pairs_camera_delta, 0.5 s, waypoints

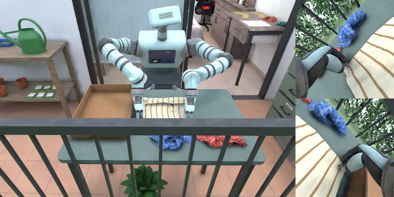R -36 96 945, 2 81 59, -3 59 -81, 11, tips 13 27 105, 18 50 105, 3 51 105. L 196 102 933, 2 81 59, 4 -59 81, 0, tips 13 -40 100, 17 -46 103, 4 -46 102. Base. Camera 1468, -2 -81 -59

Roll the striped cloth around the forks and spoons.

R: position x=+0 y=+2 z=+1 rotation rx=+0.1 ry=+0.0 rz=+0.0 grip=-11 thumb thumb_x=+2 thumb_y=+22 thumb_z=-9 index index_x=-1 index_y=-15 index_z=-6 middle middle_x=+0 middle_y=-8 middle_z=-4 | L: position x=+0 y=+1 z=+0 rotation rx=+0.1 ry=+0.0 rz=+0.0 thumb thumb_x=+0 thumb_y=+1 thumb_z=+1 index index_x=+0 index_y=+1 index_z=+0 middle middle_x=+0 middle_y=-2 middle_z=+2
